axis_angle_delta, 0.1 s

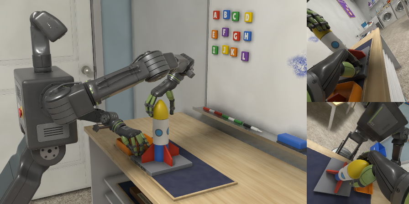R 462 -69 231, -1 0 -100, -99 13 1, 72, tips 15 4 125, 22 92 126, 3 91 125, -12 88 122, -27 93 108. L 378 3 40, 19 -47 -86, -29 81 -51, 0, tips 14 -47 122, 22 -52 126, 3 -50 125, -12 -47 122, -28 -90 109. Base. Camera -184 -1321 643, 42 87 -25, 90 -44 -1

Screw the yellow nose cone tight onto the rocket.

right position: 0.0 0.2 0.0; rotation: 0.02 0.00 1.00 28.1; gripper: 7.6; thumb: 0.0 -0.2 0.0; index: -0.1 0.1 0.0; middle: 0.1 0.1 0.0; ring: 0.0 0.4 0.0; little: 0.0 0.0 0.0
left position: 0.0 0.1 -0.8; rotation: 0.84 0.55 0.02 0.9; gripper: 0.1; thumb: 0.1 0.0 0.0; index: -0.2 0.8 -0.3; middle: 0.0 0.2 -0.1; ring: 0.0 0.0 0.0; little: 0.0 0.0 0.0
base: 0.0 0.0 0.0
